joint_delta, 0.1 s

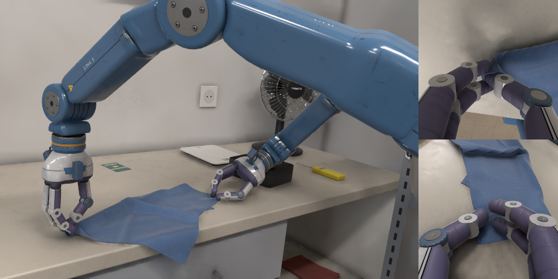R joints 99 -11 56 80 -64 -73, 644 81 16, 1 89 -45, 87 21 44, 1, tips 0 -8 145, 12 9 147, -12 11 146. L joints 119 31 62 -18 -53 80, 608 482 28, 0 0 -100, 14 -99 0, 0, tips 0 4 145, 12 -4 148, -12 2 146. Torso joints 766. Camera -111 730 372, 76 -61 -21, -61 -79 8

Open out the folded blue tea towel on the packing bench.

R501499512513504472499t500502501i500495500m500496500 L498500498502499499500t500477486i500522488m500516491
